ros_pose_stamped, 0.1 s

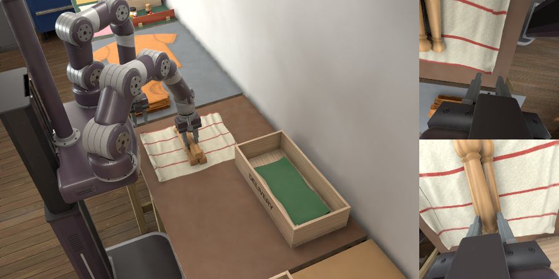R 375 102 855, 1 -2 -100, 100 0 1, 36. L 212 277 886, 0 0 -100, -100 0 0, 35. Base. Camera 67 -1070 1923, 24 71 -66, 93 -37 -6
right_pose: {position: {x: 0.3746, y: 0.1021, z: 0.8547}, orientation: {x: 0.706, y: 0.708, z: -0.005, w: 0.011}}
right_gripper: {position: 0.0361}
left_pose: {position: {x: 0.2116, y: 0.2769, z: 0.8858}, orientation: {x: 0.708, y: -0.706, z: 0.002, w: 0.002}}
left_gripper: {position: 0.0346}
base: {forward: 0.0000, left: 0.0000, turn_left: 0.000}

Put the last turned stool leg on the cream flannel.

right_pose: {position: {x: 0.3745, y: 0.1019, z: 0.8628}, orientation: {x: 0.706, y: 0.708, z: -0.005, w: 0.011}}
left_pose: {position: {x: 0.2117, y: 0.2770, z: 0.8858}, orientation: {x: 0.708, y: -0.706, z: 0.001, w: 0.001}}
